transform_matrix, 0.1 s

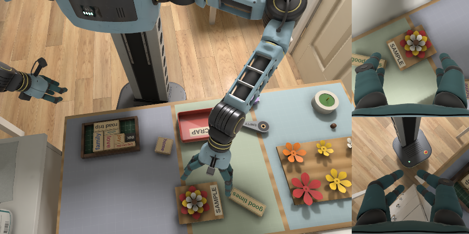R 289 -192 93, -37 21 -91, 49 87 0, 26, tips 19 -21 131, 19 21 131, -19 21 131, -19 -21 131. L 540 350 82, 50 -13 -85, -24 -97 1, 112, tips 19 66 131, 19 -66 131, -19 -66 131, -19 67 131. Base. Camera 703 312 825, -43 -9 -90, -12 99 -5
right matrix: -0.791 0.489 -0.367 0.289 0.442 0.872 0.210 -0.192 0.423 0.004 -0.906 0.093; gripper: 0.026; thumb: 0.019 -0.021 0.131; index: 0.019 0.021 0.131; middle: -0.019 0.021 0.131; ring: -0.019 -0.021 0.131
left matrix: 0.830 -0.237 0.505 0.540 -0.198 -0.971 -0.132 0.350 0.521 0.010 -0.853 0.082; gripper: 0.112; thumb: 0.019 0.066 0.131; index: 0.019 -0.066 0.131; middle: -0.019 -0.066 0.131; ring: -0.019 0.067 0.131
base: 0.000 0.000 0.000

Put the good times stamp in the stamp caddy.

right matrix: -0.791 0.489 -0.368 0.289 0.442 0.872 0.209 -0.192 0.423 0.003 -0.906 0.093; thumb: 0.019 -0.020 0.131
left matrix: 0.788 -0.330 0.520 0.567 -0.278 -0.944 -0.179 0.419 0.550 -0.004 -0.835 0.082; ring: -0.019 0.066 0.131
